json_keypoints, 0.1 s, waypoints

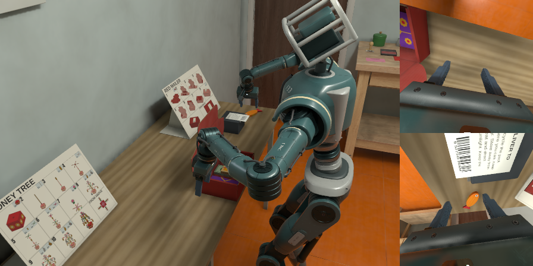R 411 -487 901, 0 -37 -93, 100 9 -4, 73. L 349 340 963, 14 0 -99, 0 100 0, 73. Base. Camera -60 1284 1763, 35 -80 -49, -92 -38 -3
{"right": {"points": [411.2, -442.1, 1012.7, 364.9, -490.9, 902.9, 457.7, -482.5, 899.6]}, "left": {"points": [331.2, 339.9, 1082.1, 348.5, 386.1, 963.3, 348.6, 293.6, 963.4]}, "base": [0.0, 0.0, 0.000]}

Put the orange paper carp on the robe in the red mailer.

{"right": {"points": [419.6, -476.5, 1011.1, 368.9, -521.6, 901.7, 462.1, -523.3, 899.0]}, "left": {"points": [330.7, 340.0, 1082.3, 348.4, 386.0, 963.5, 348.7, 293.5, 963.8]}, "base": [-0.8, 0.2, 0.000]}
